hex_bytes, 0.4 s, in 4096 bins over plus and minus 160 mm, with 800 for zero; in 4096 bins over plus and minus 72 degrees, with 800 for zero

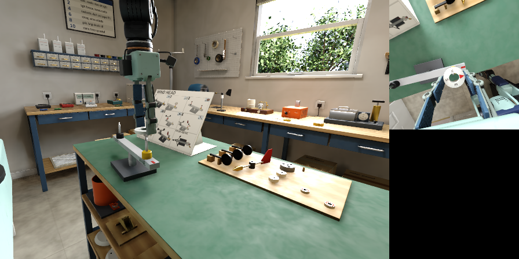R -134 108 504, 3 100 2, 63 0 -78, 58. Base. Camera 294, 1 23 97, 100 -2 0

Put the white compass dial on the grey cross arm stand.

7EF7EE818800800800A70800800800
